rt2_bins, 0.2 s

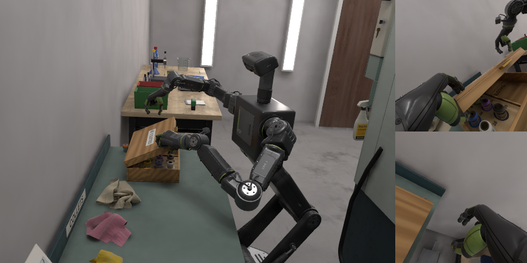R 432 -466 188, 0 0 -100, 90 -44 0, 47, tips 15 16 124, 23 77 126, 6 78 125, -10 41 66, -22 39 59. L 463 -24 166, 20 -58 -79, -63 54 -56, 46, tips 12 -16 124, 24 -77 126, 6 -77 125, -10 -40 62, -21 -39 56. Base. Camera 797 1400 792, -30 -89 -35, -95 30 7

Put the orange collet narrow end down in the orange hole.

0 145 134 128 125 134 114 129 128 128 128 128 128 128 128 128 128 128 128 128 128 128 128 128 128 128 128 128 128 129 127 130 128 128 126 128 128 126 128 128 128 128 128 128 128 128 128 128
